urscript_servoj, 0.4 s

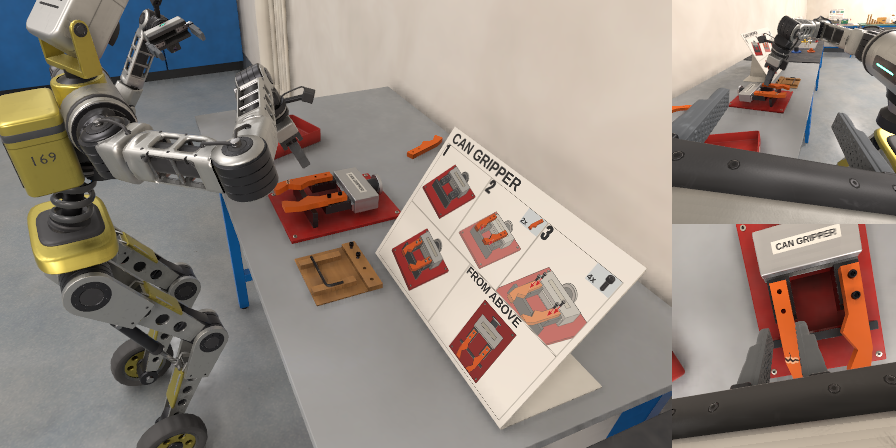R joints 103 62 -90 128 -103 89 76, 422 -235 120, 42 -8 -90, -18 -98 0, 26. L joints 19 42 27 120 132 -88 134, 316 222 273, 8 -99 -7, -96 -6 -26, 110. Torso joints 352. Base. Camera -14 -1098 657, 42 68 -60, 85 -52 0
servoj([1.7943, 1.0794, -1.5784, 2.2399, -1.8015, 1.5504, 1.3323]) # right
rq_move(196) # right
servoj([0.3348, 0.7361, 0.4643, 2.0990, 2.3103, -1.5366, 2.3392]) # left
rq_move(0) # left
set_torso([0.352])
set_base([0.000, 0.000, 0.0000])

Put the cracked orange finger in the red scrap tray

servoj([1.7335, 1.0755, -1.6098, 2.2120, -1.8757, 1.4961, 1.3230]) # right
rq_move(161) # right
set_base([0.000, 0.000, -0.0004])
